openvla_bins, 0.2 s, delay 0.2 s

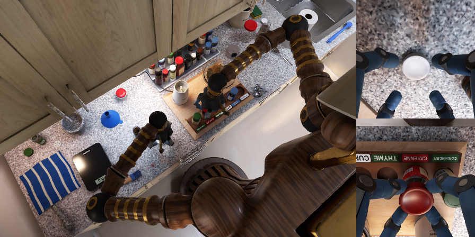R 161 -55 1281, -3 35 93, -99 -15 3, 46, tips 0 -32 178, 33 2 178, 0 34 178, -33 2 177. L -97 103 1311, -3 34 94, -62 73 -28, 75, tips 0 47 179, 47 0 179, 0 -47 178, -47 0 179. Base. Camera 1333, 3 -34 -94

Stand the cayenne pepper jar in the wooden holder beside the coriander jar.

128 128 128 128 128 128 65 128 127 128 131 128 128 128 130 128 126 128 128 128 131 137 128 128 128 98 128 128 128 128 128 128 128 128 128 128 128 128 128 128 128
